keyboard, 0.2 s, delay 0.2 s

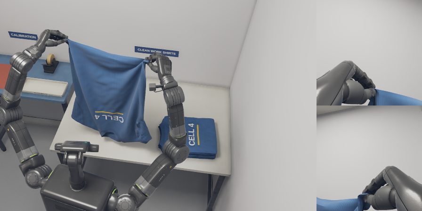R -9 898 1029, -61 36 70, 24 -76 60, 0, tips 14 41 125, 22 51 126, 5 51 126, -13 47 122, -28 49 110. L -393 894 1152, 79 38 49, 13 66 -74, 0, tips 15 -41 125, 20 -53 126, 6 -49 126, -12 -47 122, -28 -49 109. Base. Camera 2444, 3 76 65, 100 -4 0

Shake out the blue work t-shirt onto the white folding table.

R> r1 s1 L> r1 s1
